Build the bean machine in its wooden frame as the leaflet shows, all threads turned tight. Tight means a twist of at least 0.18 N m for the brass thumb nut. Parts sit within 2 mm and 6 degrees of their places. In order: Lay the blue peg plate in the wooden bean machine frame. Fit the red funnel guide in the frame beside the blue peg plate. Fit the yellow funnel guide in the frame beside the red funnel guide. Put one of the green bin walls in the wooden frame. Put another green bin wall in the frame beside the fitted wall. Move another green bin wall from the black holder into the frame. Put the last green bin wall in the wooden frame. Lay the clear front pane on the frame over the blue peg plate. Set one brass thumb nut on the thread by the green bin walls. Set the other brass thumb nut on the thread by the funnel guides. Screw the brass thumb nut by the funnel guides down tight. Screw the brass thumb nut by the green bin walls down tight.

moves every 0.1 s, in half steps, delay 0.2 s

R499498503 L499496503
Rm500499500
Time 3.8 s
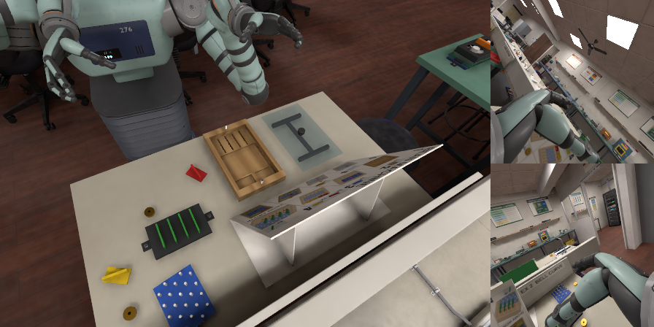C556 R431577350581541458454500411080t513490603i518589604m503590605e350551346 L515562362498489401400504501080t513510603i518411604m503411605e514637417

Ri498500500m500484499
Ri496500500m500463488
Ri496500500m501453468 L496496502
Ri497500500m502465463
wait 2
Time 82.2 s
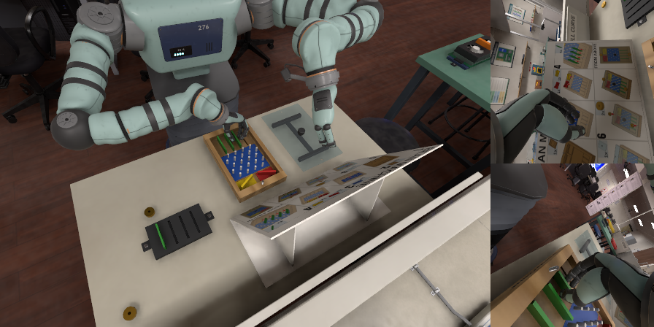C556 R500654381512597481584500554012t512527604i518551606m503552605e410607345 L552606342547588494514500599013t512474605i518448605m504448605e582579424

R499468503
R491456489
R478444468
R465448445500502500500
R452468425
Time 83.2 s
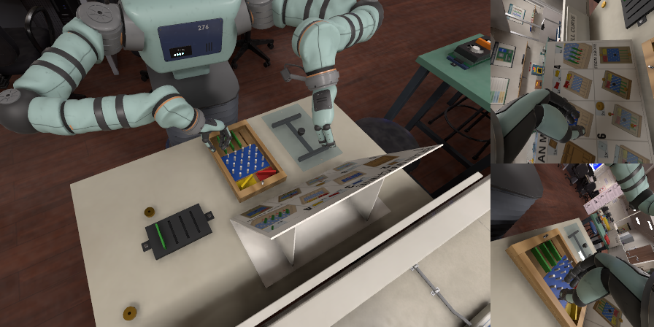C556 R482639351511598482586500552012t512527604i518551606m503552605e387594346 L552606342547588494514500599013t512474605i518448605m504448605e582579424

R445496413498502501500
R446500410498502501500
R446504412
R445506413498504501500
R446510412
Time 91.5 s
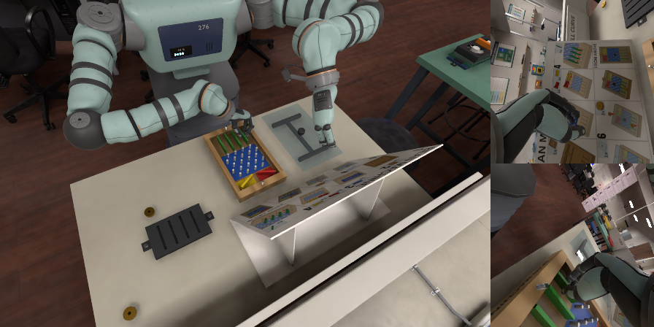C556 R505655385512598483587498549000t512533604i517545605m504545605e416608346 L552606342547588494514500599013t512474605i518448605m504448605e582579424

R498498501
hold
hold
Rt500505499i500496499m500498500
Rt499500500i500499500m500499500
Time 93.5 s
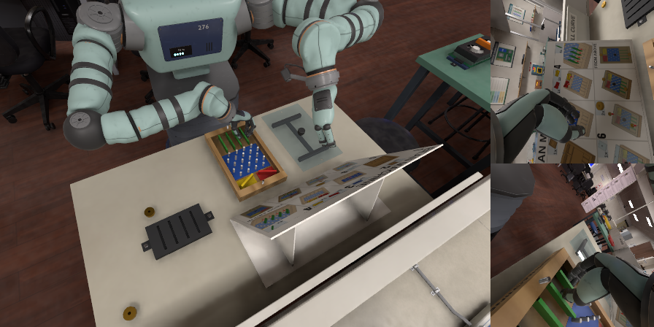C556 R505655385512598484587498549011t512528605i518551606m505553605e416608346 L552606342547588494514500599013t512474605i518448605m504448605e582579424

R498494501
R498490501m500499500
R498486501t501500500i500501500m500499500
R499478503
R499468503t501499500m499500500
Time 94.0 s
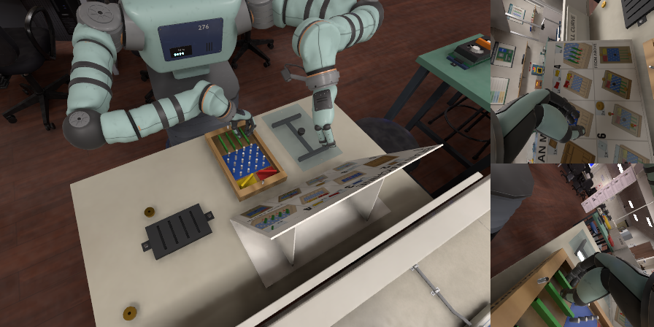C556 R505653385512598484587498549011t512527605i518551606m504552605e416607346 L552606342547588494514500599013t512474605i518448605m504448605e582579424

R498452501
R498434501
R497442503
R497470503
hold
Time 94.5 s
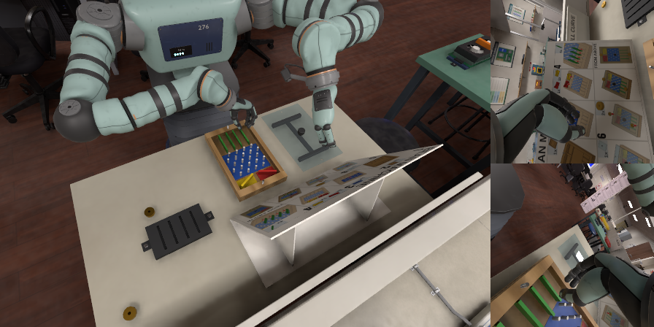C556 R505640385512598483587498549012t513527605i518552606m503552605e417597344 L552606342547588494514500599013t512474605i518448605m504448605e582579424

hold
R498498501
hold
R499504503496502500500t500503500i500498500m500499500
R502516504488504498500t501507498i500495498m500498499
R502526504488504498500t500502500i500498500m500499500
R501532502m500499500
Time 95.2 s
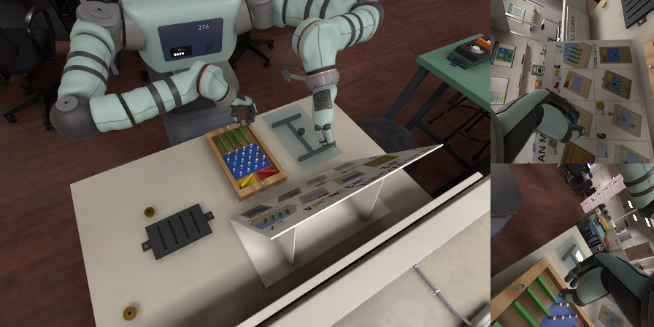C556 R505642385512597481588499548010t513528605i518551606m503552605e418597344 L552606342547588494514500599013t512474605i518448605m504448605e582579424

R498530501i500502501
R498520501i500501500
R499514503
R497514503
R497514503
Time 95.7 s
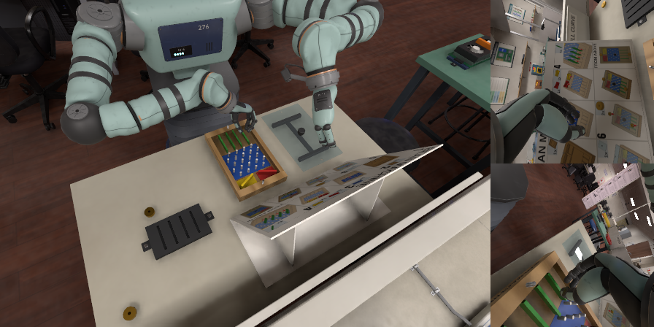C556 R506650385512597477588500547008t513529605i518550605m503550605e418603345 L552606342547588494514500599013t512474605i518448605m504448605e582579424

R498512501
R498506501
hold
R499498503
hold
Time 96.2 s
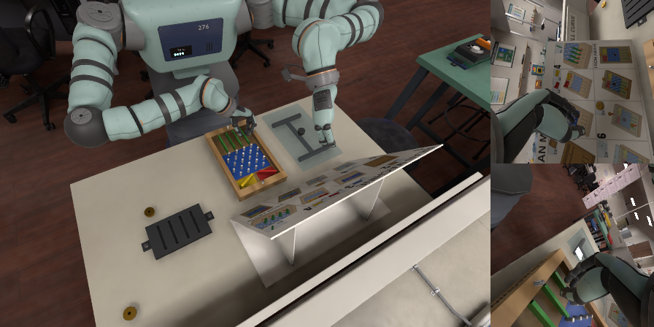C556 R506653385512597477588500547008t513529605i518550605m503550605e418606346 L552606342547588494514500599013t512474605i518448605m504448605e582579424

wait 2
R501496502
R502496504
R502498504
R501498502
R501496502
hold
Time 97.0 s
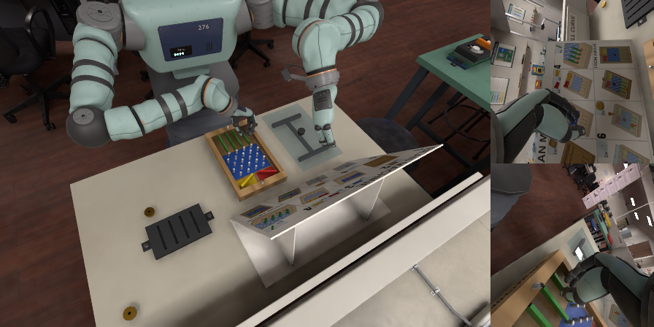C556 R507653385512597477588500547008t513529605i518550605m503550605e419606346 L552606342547588494514500599013t512474605i518448605m504448605e582579424

hold
hold
R496496502
R496490502
R496482502
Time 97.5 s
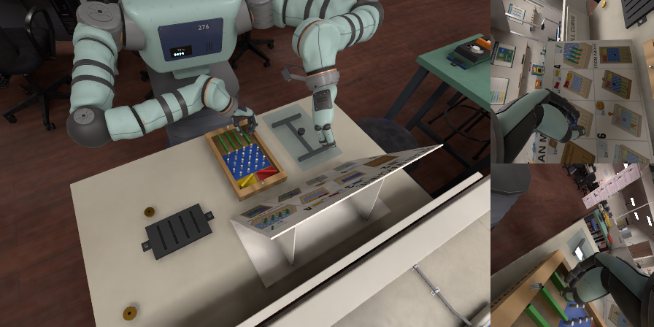C556 R507653385512597477588500547008t513529605i518550605m503550605e419606346 L552606342547588494514500599013t512474605i518448605m504448605e582579424

R496472502
R498460501
R499446503
R499440503
R498460501
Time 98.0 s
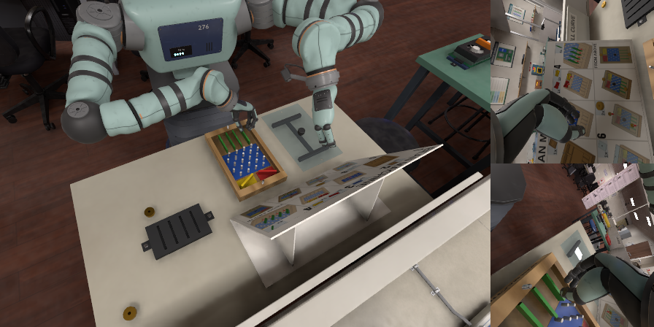C556 R506642385512597477588500547008t513529605i518550605m503550605e419598345 L552606342547588494514500599013t512474605i518448605m504448605e582579424

R498486501
hold
hold
hold
R485504496
R471512489
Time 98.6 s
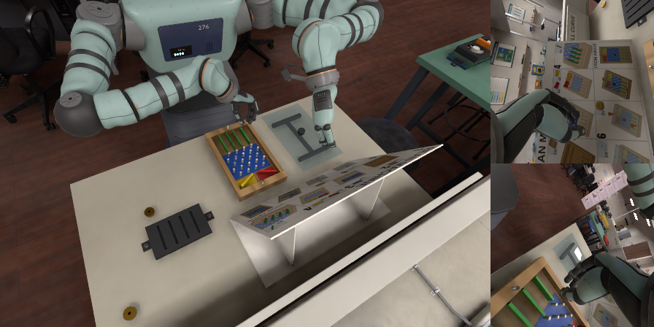C556 R506639385512597477588500547008t513529605i518550605m503550605e419595345 L552606342547588494514500599013t512474605i518448605m504448605e582579424

R468524488
R471534489
R482532493
R493524499
R499516503
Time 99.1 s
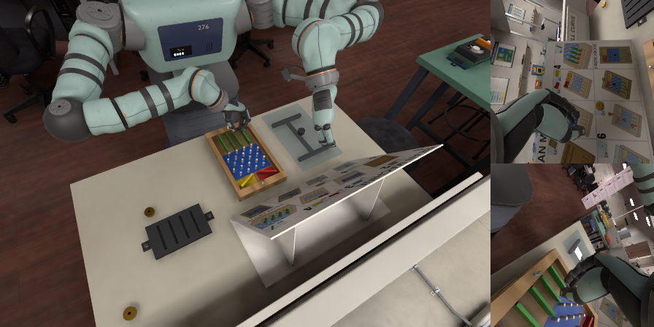C556 R500647382512597477588500547008t513529605i518550605m503550605e411600344 L552606342547588494514500599013t512474605i518448605m504448605e582579424

R499510503
R499510503
R499514503
R498514501
R498508501
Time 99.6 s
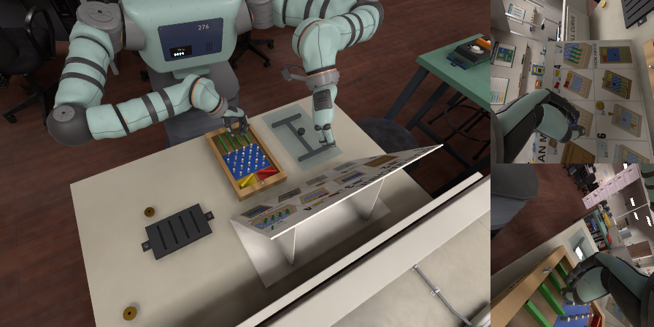C556 R500652382512597477588500547008t513529605i518550605m503550605e411604345 L552606342547588494514500599013t512474605i518448605m504448605e582579424

R498502501
R498500501
hold
hold
hold
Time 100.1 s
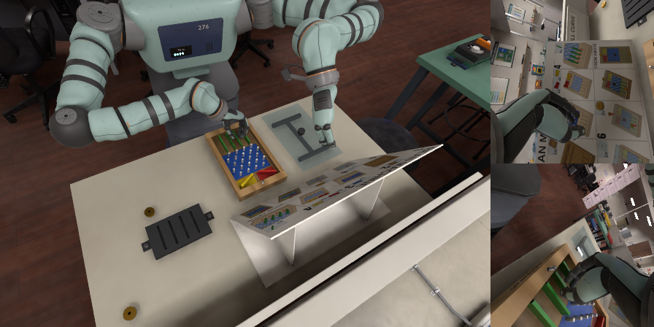C556 R500653382512597477588500547008t513529605i518550605m503550605e411605345 L552606342547588494514500599013t512474605i518448605m504448605e582579424

R499496503
R502496504
hold
R502498504
R502498504
R502498504
hold
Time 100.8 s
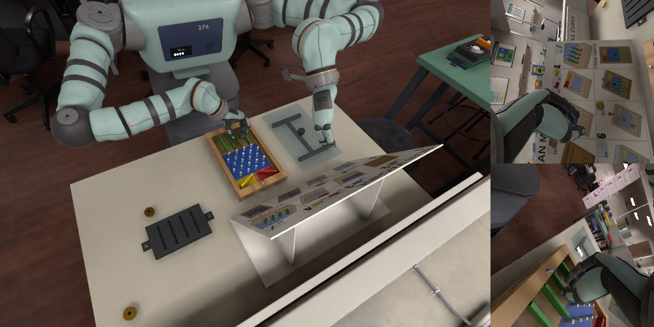C556 R501653382512597477588500547008t513529605i518550605m503550605e412605345 L552606342547588494514500599013t512474605i518448605m504448605e582579424

R499496503
hold
R496494502
R496488500
R498482501
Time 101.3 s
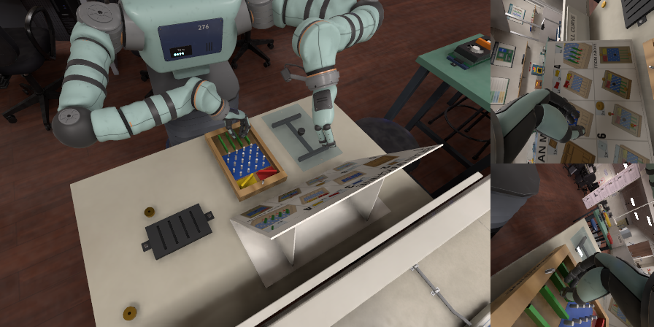C556 R501653382512597477588500547008t513529605i518550605m503550605e412605345 L552606342547588494514500599013t512474605i518448605m504448605e582579424

R498472501
R498462501
R499448503
R499440503
R499460503
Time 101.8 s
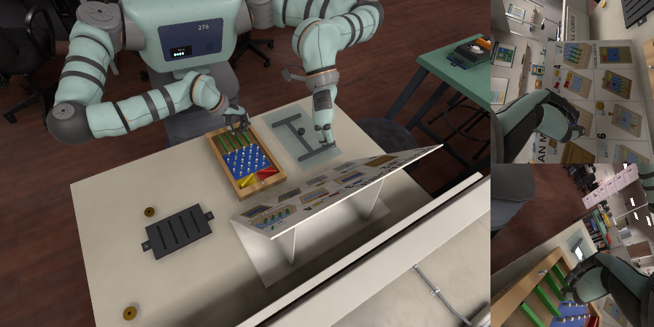C556 R501644382512597477588500547008t513529605i518550605m503550605e412598344 L552606342547588494514500599013t512474605i518448605m504448605e582579424

R498484501
hold
hold
hold
R522496506497500499500t500494500i500505500m500505500 L494494496498508501500
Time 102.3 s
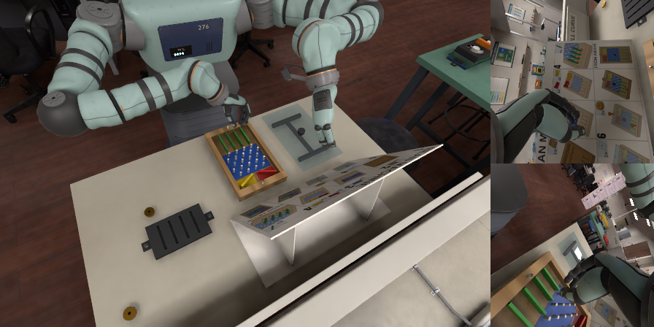C556 R501639382512597477588500547008t513529605i518550605m503550605e412594344 L552606342547588494514500599013t512474605i518448605m504448605e582579424

R548494510495500498500t500489500i500511500m500511500 L490494491498516501500
R569494514494498496500t500487500i500513500m500513500 L487496486500524500500
R584496513493498494500t500490500 L485494480499530498500
R591496515491500495500 L482494479499532498500
R592498517491500495500 L480494480500532500500
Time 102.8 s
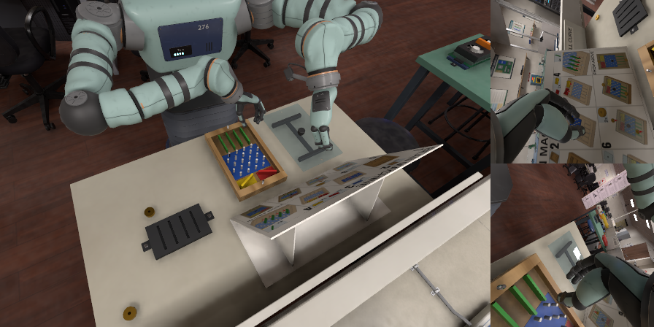C556 R518639384514595473588500547034t513516605i518563605m503563605e427594346 L549606337545588484534500594013t512474605i518448605m504448605e582581423

R591502515491500495500 L480496480500532500500
R591508515493500494500 L482496479498532501500
R591512515493498494500 L481496478498532501500
R587516515493498494500 L480498478500534500500
R567518513493500494500 L482500479500534500500
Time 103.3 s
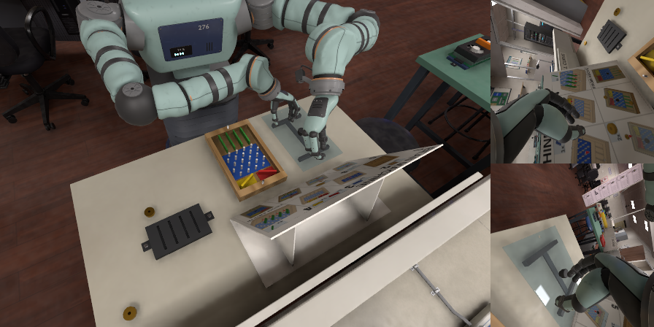C556 R544641388517593466588501548037t513515605i518564605m503564605e450596357 L544605331537588471561500579013t512474605i518448605m504448605e581585420

R543518508 L482500479500530500500
R521514504 L483498481500526500500
R505510502 L485498487498522501500
R498504501 L490498491497514499500
L494498496499508498500
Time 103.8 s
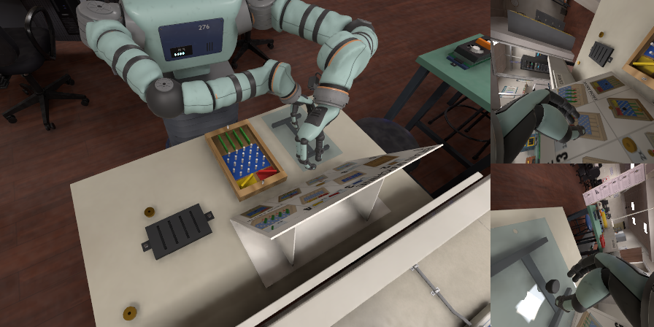C556 R553646390519591464588501548037t513515605i518564605m503564605e459600364 L541606325529588463579500562013t512474605i518448605m504448605e578589416

hold
hold
L496496502500500500500
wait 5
L496496502
hold
hold
R499508503
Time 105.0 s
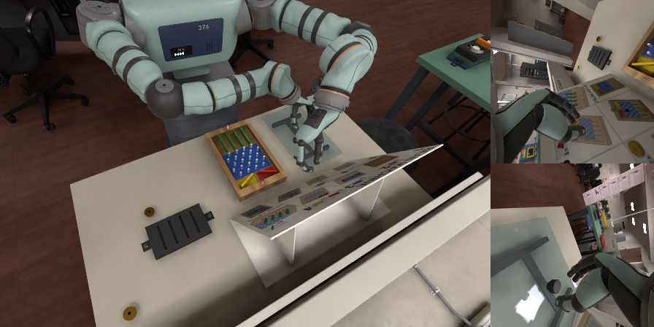C556 R553646390519591464588500548037t513515605i518564605m503564605e458600364 L540606324528588462581500559013t512474605i518448605m504448605e578589415

R499518503
R498520501
R496518502
R496516502
R496512502
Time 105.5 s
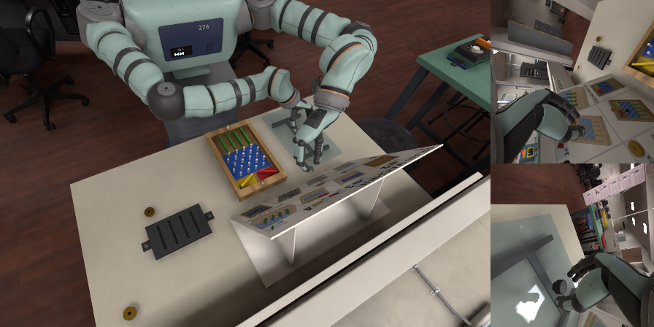C556 R553652390519591464588500548037t513515605i518564605m503564605e458603364 L540606324528588462581500559013t512474605i518448605m504448605e578589415

hold
R498500501499500498500
hold
hold
hold
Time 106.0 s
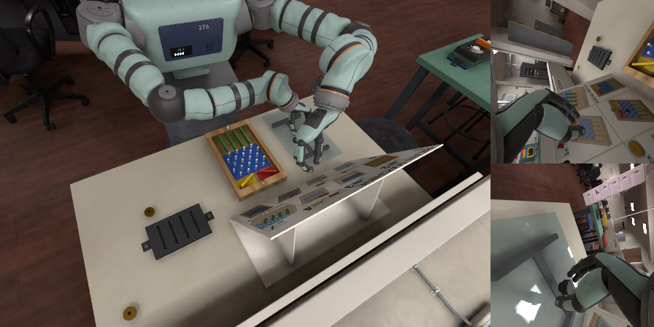C556 R553653390520591464588500548037t513515605i518564605m503564605e458605365 L540606324528588462581500559013t512474605i518448605m504448605e578589415

Rt500506500i500495500m500495500
hold
Rt500506500i500495500m500495500
Rt500505500i500495500m500495500
Rt500505500i500495500m500495500
Rt500505500i500494500m500495500
Rt500499500i500494500m500495500
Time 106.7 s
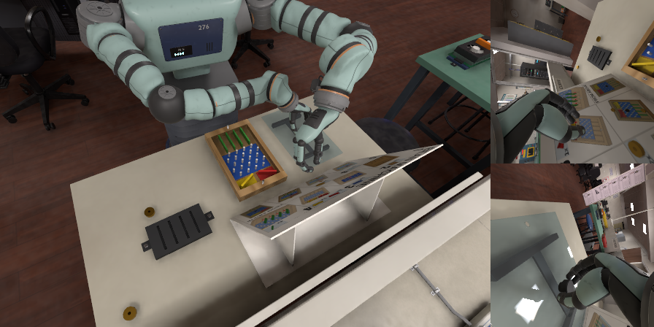C556 R553653390520591464588500548023t513522605i518557605m503557605e458605365 L540606324528588462581500559013t512474605i518448605m504448605e578589415

Ri500500499m500498500
Rt501511497i500494498m500498499
Rt502521493i499490496m500497498
Rt502527490i499486495m500494497
Rt502524491
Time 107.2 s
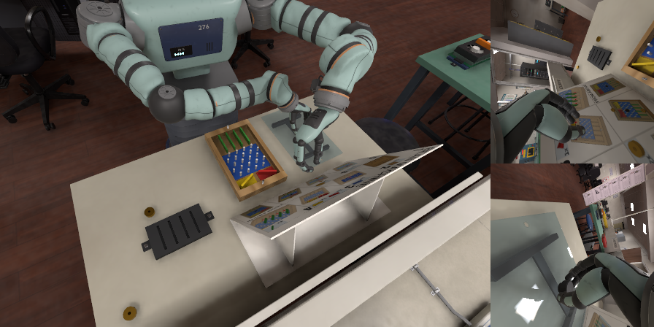C556 R553653390520591464588500548018t513523605i518554605m503554605e458605365 L540606324528588462581500559013t512474605i518448605m504448605e578589415

R497494503t502522492i500485495m501493497
R497492503
R498486501i499485495
R498480501
R496472502
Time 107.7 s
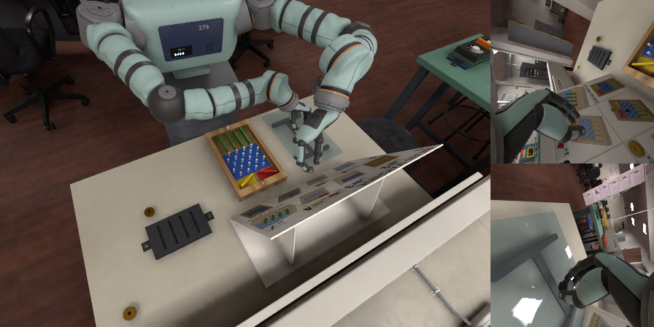C556 R554652390520591464588500548016t513525604i519553605m504554605e458604364 L540606324528588462581500559013t512474605i518448605m504448605e578589415

R496464502
R486456497
R467444488
R444446476
R427464467501500502500
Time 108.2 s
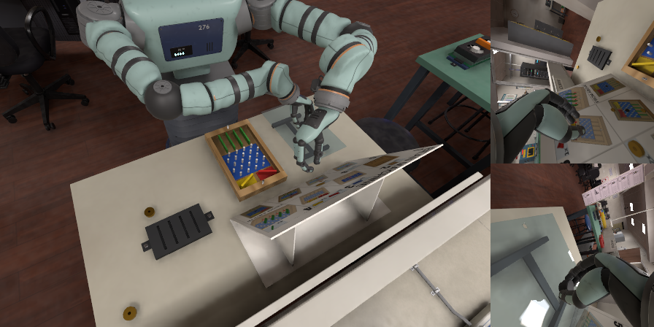C556 R549641388520591464588500548016t513525604i518553605m504554605e456598361 L540606324528588462581500559013t512474605i518448605m504448605e578589415

R417482460501500502500
R414490459
R413494459
R413498461503502501500
R413502461
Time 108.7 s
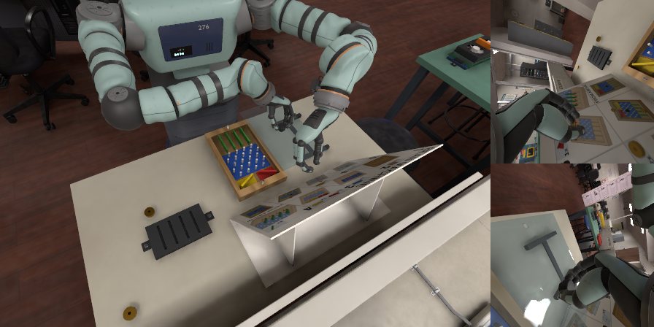C556 R526637376520591464588500548016t513525604i518553605m504554605e435595349 L540606324528588462581500559013t512474605i518448605m504448605e578589415

R413508459
R421512464
R441514474
R461514484
R480512494
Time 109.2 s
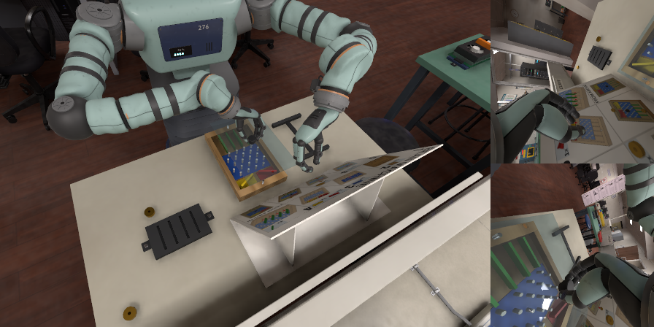C556 R507641366520592465588499547016t513525604i518553605m504554605e412597344 L540606324528588462581500559013t512474605i518448605m504448605e578589415

R493506499
hold
hold
hold
hold
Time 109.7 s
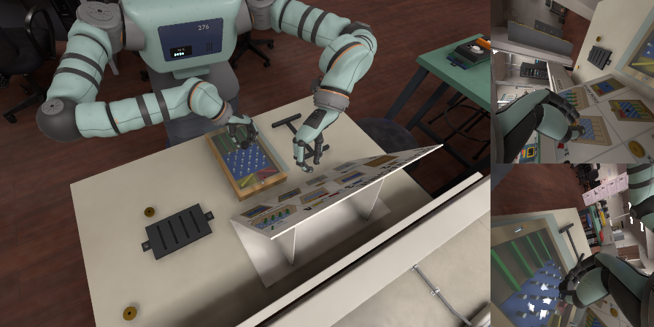C556 R506643365519592465588500547016t513525604i518553605m504554605e409598344 L540606324528588462581500559013t512474605i518448605m504448605e578589415

hold
R499498503502500499500
hold
R498500501502502499500
R498500501504502500500
R498500501
